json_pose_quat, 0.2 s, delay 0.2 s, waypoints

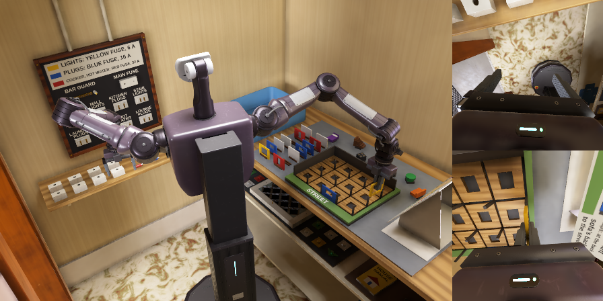R -73 -675 119, -2 7 -100, -96 -28 0, 5. L 443 350 151, 0 0 -100, 0 -100 0, 110. Base. Camera -1098 226 1189, 80 -20 -56, -30 -95 -8
{"right": {"position": [-0.073, -0.675, 0.119], "rotation": [0.022, -0.798, 0.601, 0.028], "gripper": 0.005}, "left": {"position": [0.443, 0.350, 0.151], "rotation": [0.000, 1.000, 0.000, -0.001], "gripper": 0.110}, "base": [0.000, 0.000, 0.000]}

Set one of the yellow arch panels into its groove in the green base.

{"right": {"position": [-0.076, -0.672, 0.072], "rotation": [-0.002, -0.799, 0.602, 0.001], "gripper": 0.000}, "left": {"position": [0.443, 0.351, 0.151]}}
